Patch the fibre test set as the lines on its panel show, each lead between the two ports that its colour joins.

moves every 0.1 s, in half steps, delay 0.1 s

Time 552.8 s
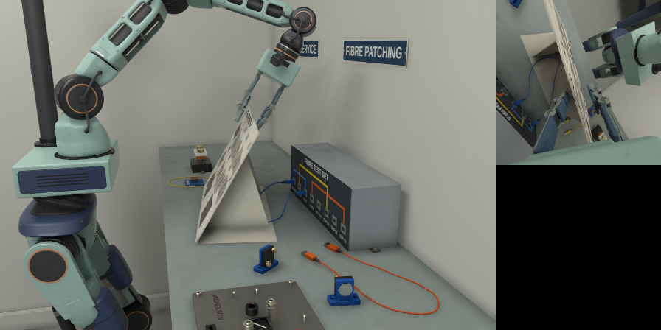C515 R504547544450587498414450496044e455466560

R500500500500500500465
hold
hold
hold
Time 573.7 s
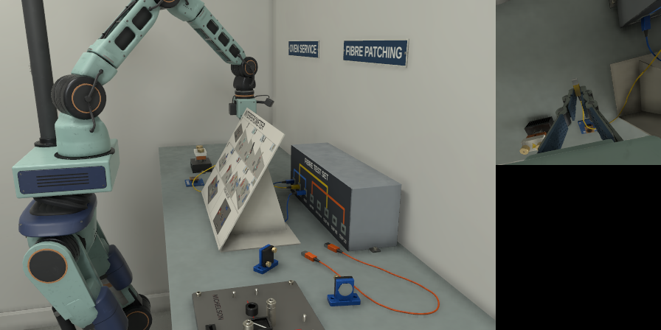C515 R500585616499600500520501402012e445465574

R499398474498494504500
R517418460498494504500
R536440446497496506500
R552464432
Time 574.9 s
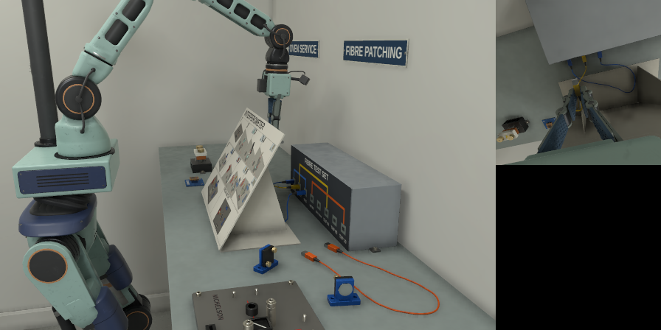C515 R522566568494600499521500402012e448457552

R533536402498502504500
R533538402498504504500
R531540402
R529542404498500502500
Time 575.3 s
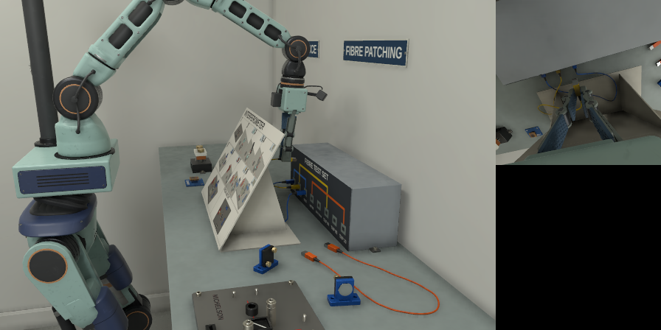C515 R529574546491600499519500402012e456463545

R529544406
R529548406498500502500
R530548408
R529544416498498502500
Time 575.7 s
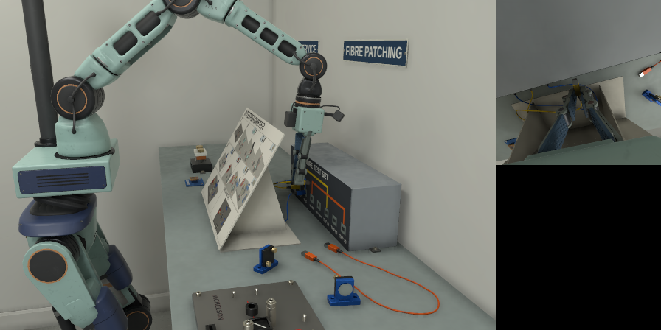C515 R535584525488599498519500402012e466471537

R524540429498498502500
R518532448
R512522464498498500500
R506508483
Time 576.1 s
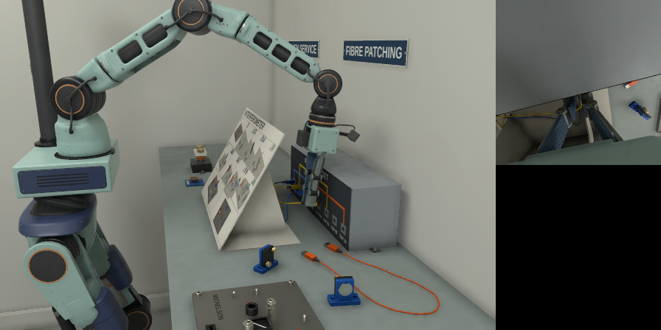C515 R540592511486599497520500402012e473482529

R502502496
hold
hold
R502510502503500492500
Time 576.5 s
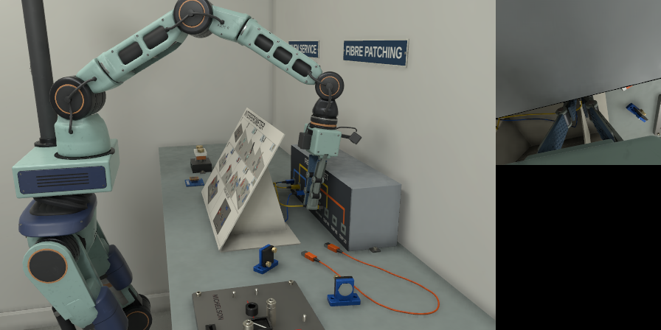C515 R541593510486599497521499402012e474483528

R504520502504500483500
R502522502504500481500
R502518502504500483500
R504512502
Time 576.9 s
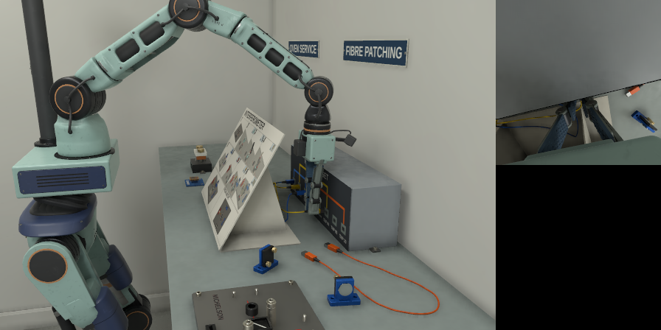C515 R541597510497600499521500402012e471480527

R506504501
R508502503
R510500503
R512498503
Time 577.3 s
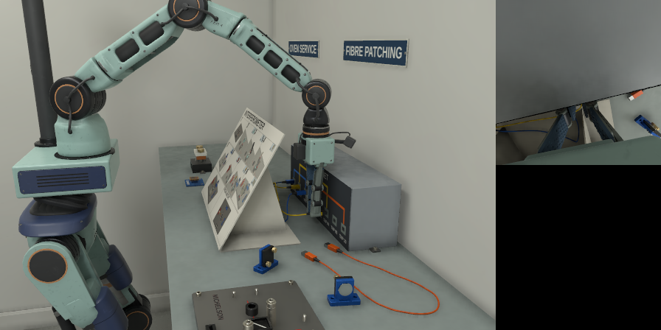C515 R543598511500600500521500402012e471479526

R514498502
R521498504
R527500505
R529500507
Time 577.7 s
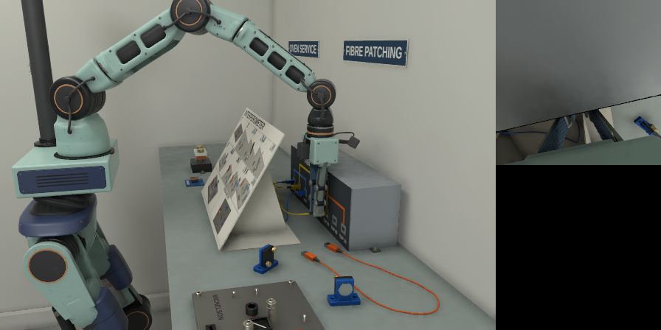C515 R544598511498600500521500402012e473482526

R533500508
hold
hold
R515498504
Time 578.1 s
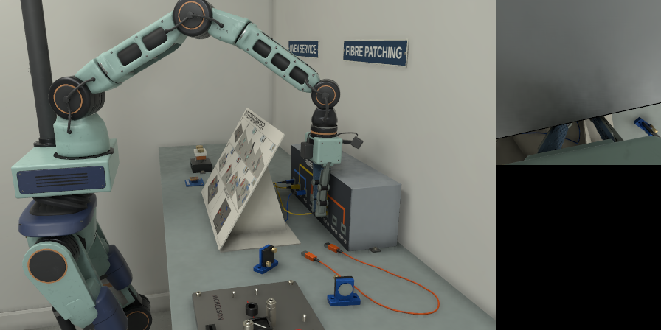C515 R546598511497600500520500402012e474484527

R506498501
R500498500
R496498500
R494498501
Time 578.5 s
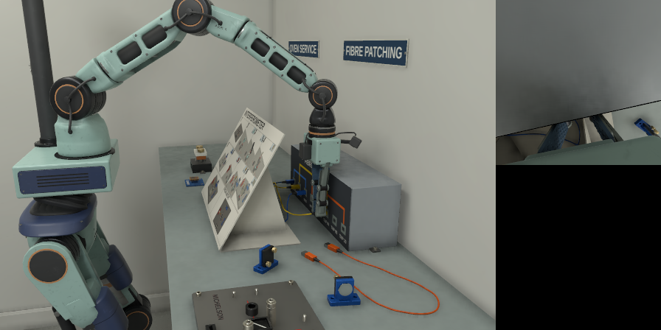C515 R546598511499600500521500402012e473482527

hold
hold
R496498500500500500520
hold
hold
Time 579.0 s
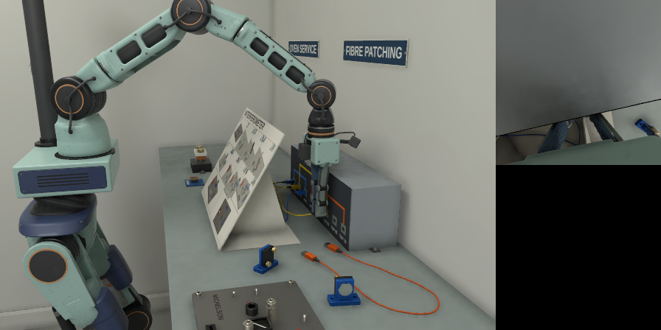C515 R546598511500600500520500402012e472481527

hold
hold
hold
R498498500
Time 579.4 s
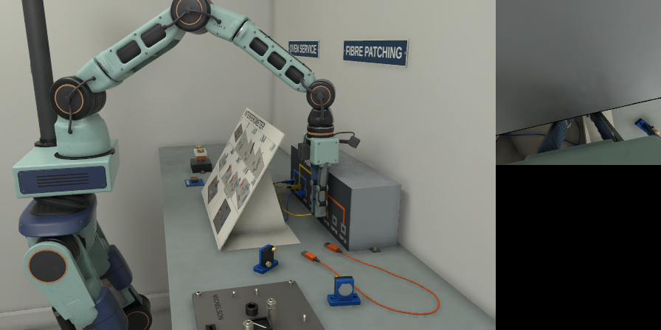C515 R545598511500600500520500402019e472481527

hold
R500490500
R500472500
R498454496500496500500
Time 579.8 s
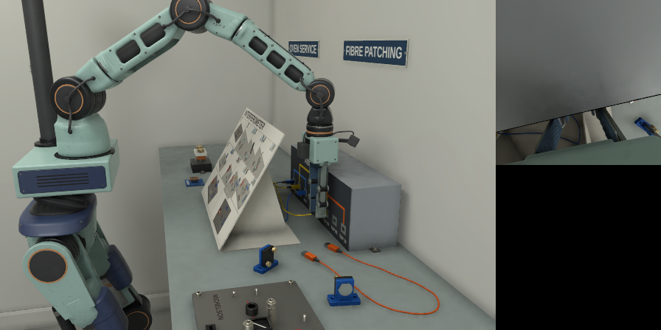C515 R545597511500600500520500402032e472481527

R493442491498488500500
R492444485498478500500
R490454481498472500500
R489466477498466500500
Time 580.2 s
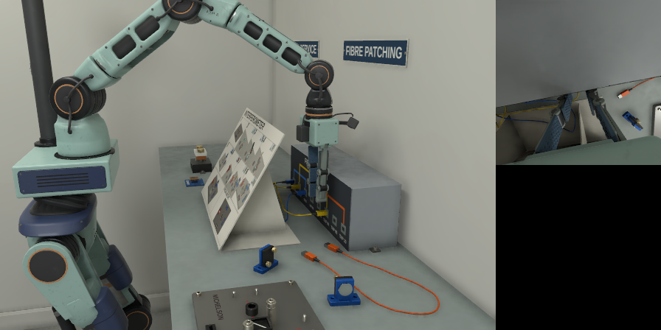C515 R544586509500600499529499404032e468475526

R489474477496464498500
R492482479498464498500
R492488479498464498500
R494492479496464498500
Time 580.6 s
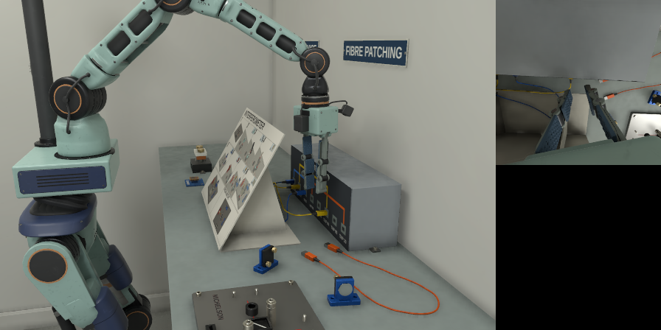C515 R542579505502600497554497416032e463470523

R494496481496462498500
R494500481498462498500
R495502478498464498500
R496504480498464498500
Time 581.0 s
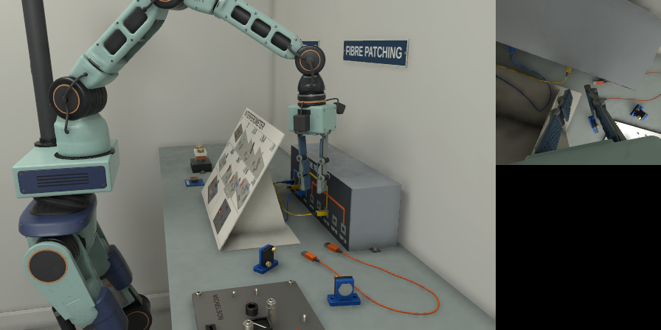C515 R540578500504600496575494434032e461468519

R498506482498464496500
R499508478500464496500
R500510480500464498500
R501516476498464496500
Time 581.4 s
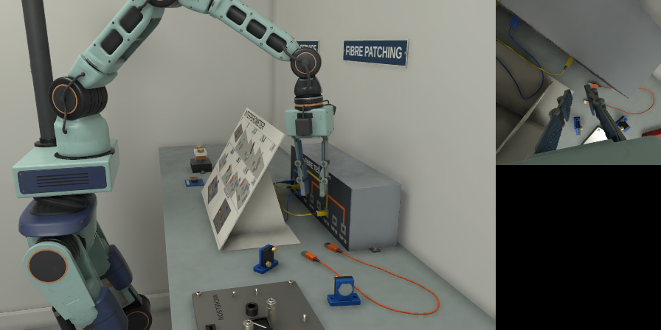C515 R540580496508600496590491458032e459468515

R503518473498464496500
R503520471500464496500
R504524467500464496500
R502524468500462498500e503516470
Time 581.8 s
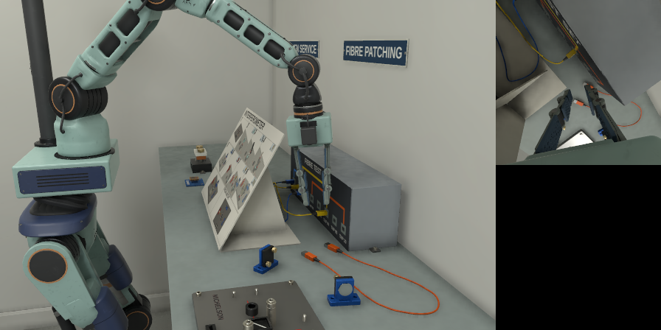C515 R540583490511599498598489484032e459470508

R503520471500462496500
R501518478502464496500
R500514482502464496500
R501514488500464496500
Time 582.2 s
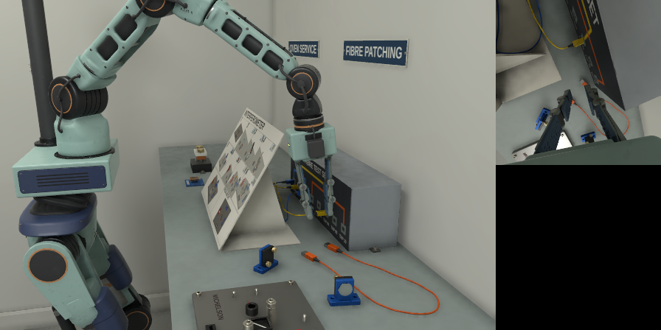C515 R541588484513599502598487513032e459473501

R501512492500464496500
R501510494502466498500
R499510494502470498500
R500506498502476498500
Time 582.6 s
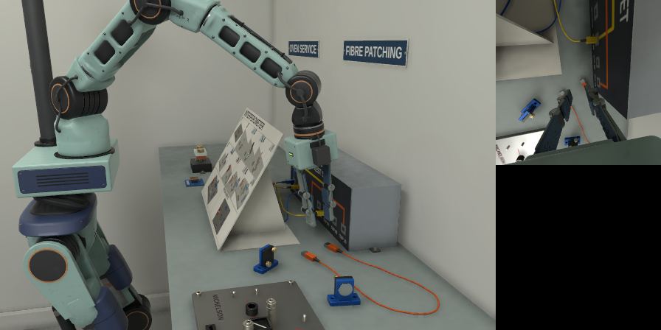C515 R541591482514599506591484539032e458476495

R500504500500482498500
R500504498500488498500
hold
hold
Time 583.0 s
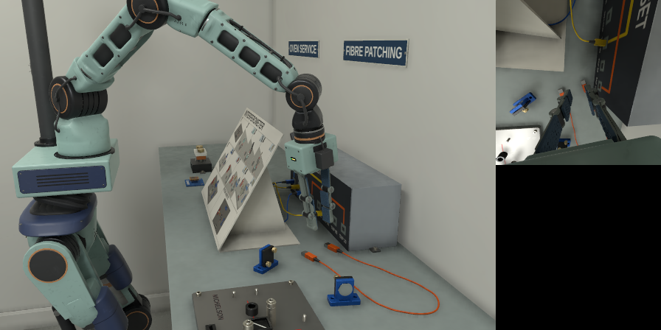C515 R541592481515598509584483552032e457478492

hold
R509512505500500500489
R515524510
R517536512500498502500
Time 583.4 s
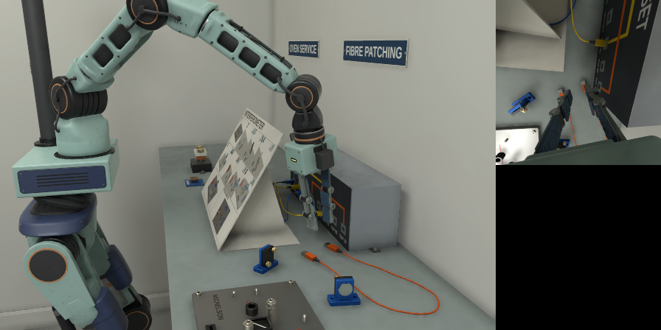C515 R542593482515598509584482552031e458479491

R517540510
R513538507
R511534505
R506526503
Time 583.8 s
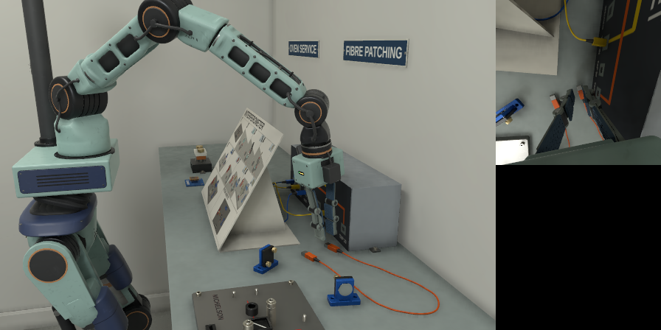C515 R545601484514599509583483553021e463485492

R504520502
R502516500
R500514500
hold
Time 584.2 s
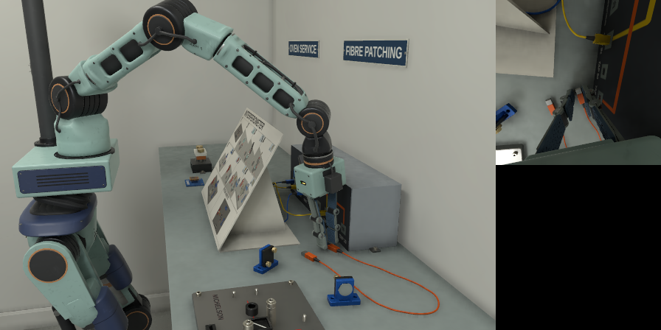C515 R546606484514599509583483553021e464488491

R500502502
hold
R502502500500500500479
hold
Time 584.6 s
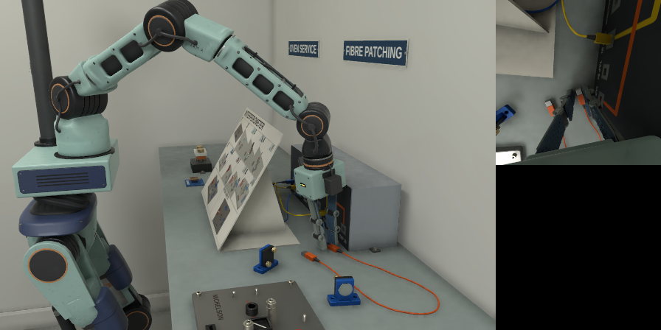C515 R546607484514599509583483553021e465489492

hold
R498500500
hold
R500500500
